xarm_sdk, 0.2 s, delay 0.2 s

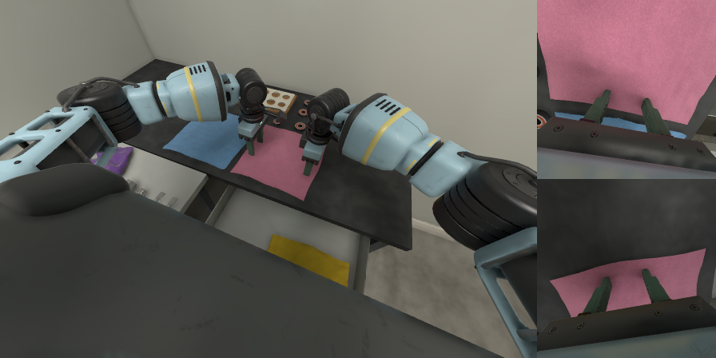R 568 40 794, -1 -1 -100, -100 2 1, 54. L 577 238 794, 0 -1 -100, -100 4 0, 54. Base. Head 23 57. Camera 192 27 1256, 50 21 -84, 39 -92 0
right.set_servo_cartesian([567.6, 40.1, 794.4, 179.6, -0.3, -91.4])
right.set_gripper_position(416)
left.set_servo_cartesian([576.6, 237.5, 793.6, 180.0, -0.4, -92.1])
left.set_gripper_position(420)
base.move(0.0, 0.0, 0.0)
head.move(22.9, 57.2)

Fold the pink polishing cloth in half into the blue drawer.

right.set_servo_cartesian([567.7, 40.1, 790.9, 179.6, -0.3, -91.4])
left.set_servo_cartesian([576.7, 237.5, 788.5, 180.0, -0.4, -92.0])
base.move(0.1, 0.0, 0.0)
